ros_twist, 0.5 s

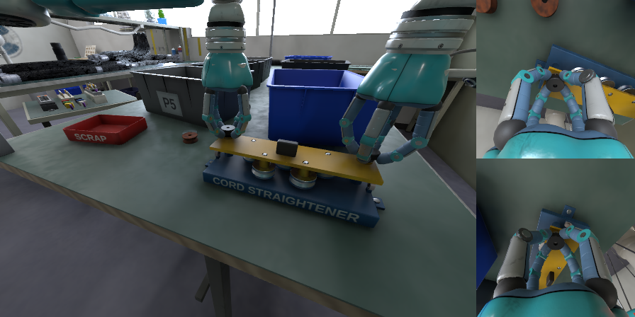R 444 -65 80, 1 1 -100, -90 44 0, 21, tips 0 -17 122, 17 0 123, 0 18 122, -18 0 123. L 445 165 78, -1 0 -100, 91 -41 -1, 21, tips 0 17 122, 18 0 122, 0 -18 122, -17 0 123. Base. Head 22 32. Camera 161 33 212, 78 31 -54, 37 -93 0

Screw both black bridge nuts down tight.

right_twist: {linear: {x: 0.001, y: 0.000, z: 0.000}, angular: {x: 0.00, y: 0.02, z: -1.93}}
right_gripper: {position: 0.006}
right_thumb: {thumb_x: 0.000, thumb_y: 0.011, thumb_z: -0.008}
right_index: {index_x: -0.014, index_y: 0.000, index_z: -0.014}
right_middle: {middle_x: 0.000, middle_y: -0.013, middle_z: -0.015}
right_ring: {ring_x: 0.011, ring_y: 0.000, ring_z: -0.012}
left_twist: {linear: {x: 0.000, y: 0.000, z: 0.001}, angular: {x: -0.01, y: -0.02, z: -1.93}}
left_gripper: {position: 0.006}
left_thumb: {thumb_x: 0.000, thumb_y: -0.013, thumb_z: -0.009}
left_index: {index_x: -0.017, index_y: 0.000, index_z: -0.017}
left_middle: {middle_x: 0.000, middle_y: 0.016, middle_z: -0.016}
left_ring: {ring_x: 0.018, ring_y: 0.000, ring_z: -0.018}
cmd_vel: {linear: {x: 0.000, y: 0.000}, angular: {z: 0.000}}
head: {pan: 0.00, tilt: 0.00}
